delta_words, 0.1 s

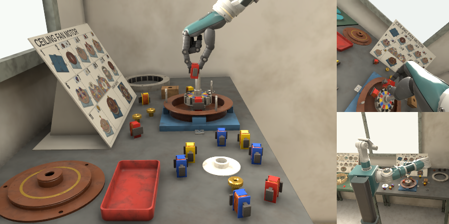R 65 164 817, -11 99 0, -99 -11 1, 3, tips 15 34 124, 16 60 125, 7 44 64, -10 41 57, -22 41 52. Base. Camera 332, -1 34 94, 100 4 0

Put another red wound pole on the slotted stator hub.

R right 8 up 17 away 42 cw 1 tipleft 2 close 3t506538479i508463478m500500499r500501499l500500499 B500500500
